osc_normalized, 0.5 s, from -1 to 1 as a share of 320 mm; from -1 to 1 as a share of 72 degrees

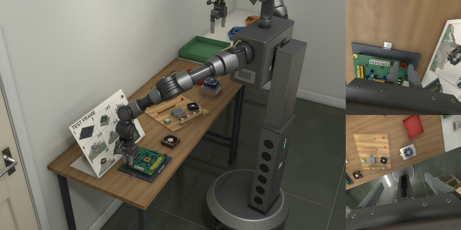R 377 -89 489, 0 0 -100, 0 -100 0, 110. L 357 761 54, 0 0 -100, 100 9 0, 24. Base. Camera -740 1876 1400, 49 -67 -56, -80 -59 1

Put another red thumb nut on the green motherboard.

[0.000, 0.000, 0.000, 0.000, 0.000, 0.000, -1.00, 0.067, -0.280, 0.086, 0.001, -0.001, -0.006, 0.48, 0.000, 0.000, 0.000]
